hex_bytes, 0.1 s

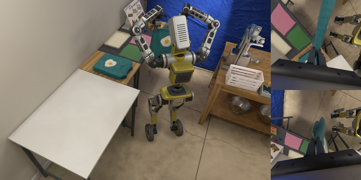R 460 957 1717, -3 99 14, 21 14 -97, 7. L 221 958 1665, -3 99 13, 20 14 -97, 8. Base. Camera 1385, 3 73 68, 100 -4 0

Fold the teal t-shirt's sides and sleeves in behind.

800800800800800800F107F78078028007FF7E6F0784D8028D1
